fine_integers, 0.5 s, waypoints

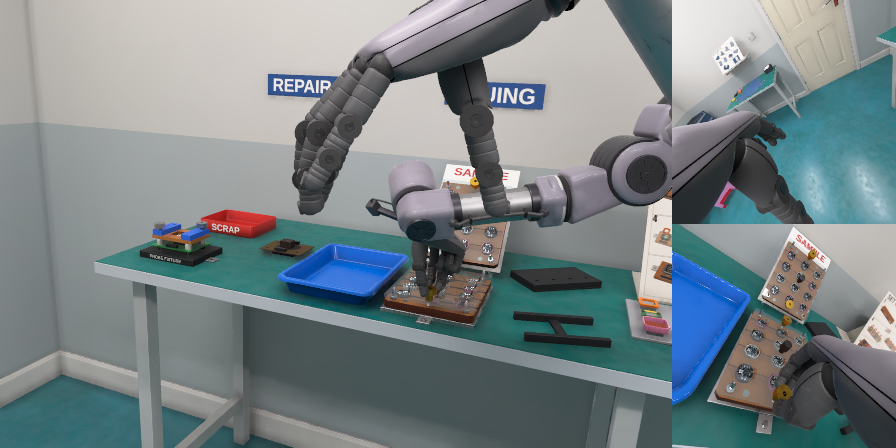R 490 -352 58, 2 0 -100, -59 -80 -1, 16, tips 11 31 124, 22 60 125, 5 64 126, -12 43 56, -28 40 50. L 580 258 348, 0 0 -100, -100 0 0, 96, tips 15 12 123, 26 -105 124, 5 -106 125, -16 -106 122, -40 -102 103. Base. Camera 604 625 421, 6 -97 -25, -100 -7 4
48956,-35222,5801,-29780,9818,-312,1642,1140,3060,12374,2158,5965,12465,500,6439,12575,-1180,4311,5555,-2775,4012,5045,58010,25772,34758,22208,-22216,21,9600,1501,1199,12308,2592,-10545,12443,500,-10622,12529,-1612,-10635,12168,-3973,-10204,10318,0,0,0

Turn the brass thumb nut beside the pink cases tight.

48505,-34895,5684,-29627,10068,-136,2221,1127,2597,12287,2189,6412,12439,500,6884,12582,-1170,4315,5548,-2753,4020,5039,57933,25842,34748,22208,-22216,6,9600,1500,1199,12308,2592,-10544,12443,500,-10621,12529,-1612,-10635,12168,-3973,-10203,10318,3,5,3
